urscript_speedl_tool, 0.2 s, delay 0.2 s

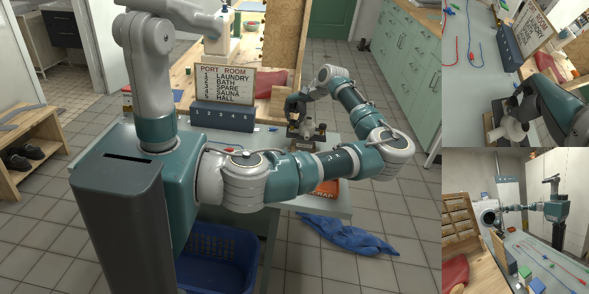R 261 550 939, 0 100 0, -60 0 80, 12, tips 17 29 124, 16 67 125, 6 44 65, -10 40 58, -21 41 53. Base. Camera 1558, 0 58 82, 100 0 0

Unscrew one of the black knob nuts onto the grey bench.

speedl(in_tool([0.002, -0.008, 0.001, 0.02, 0.00, 1.68]), a=5)
rq_move(222)
set_thumb([0.000, 0.000, 0.000])
set_index([0.000, 0.000, 0.000])
set_middle([0.000, 0.000, 0.000])
set_ring([0.000, 0.000, 0.000])
set_little([0.000, 0.000, 0.000])
set_base([0.000, 0.000, 0.00])
